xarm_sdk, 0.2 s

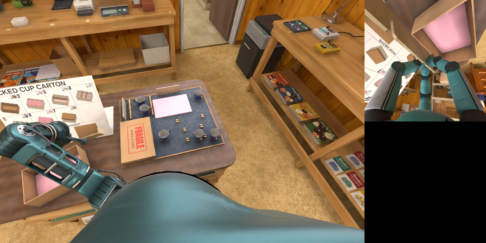R 456 384 173, 21 44 -88, -73 67 16, 1, tips 0 -8 152, 10 6 153, -6 4 152. Base. Camera 99 -16 729, 54 -13 -83, -23 -97 0
arm.set_servo_cartesian([455.8, 384.4, 172.9, 169.5, 27.1, -137.3])
arm.set_gripper_position(6)
arm.move_thumb(0.0, -7.7, 152.0)
arm.move_index(9.6, 5.6, 153.1)
arm.move_middle(-6.5, 3.7, 151.7)
base.move(0.0, 0.0, 0.0)

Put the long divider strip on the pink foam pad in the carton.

arm.set_servo_cartesian([430.3, 429.4, 167.4, 164.2, 21.9, -136.4])
arm.set_gripper_position(0)
arm.move_thumb(0.0, -0.5, 148.3)
arm.move_index(-2.7, -1.3, 146.5)
arm.move_middle(3.0, -1.7, 146.2)
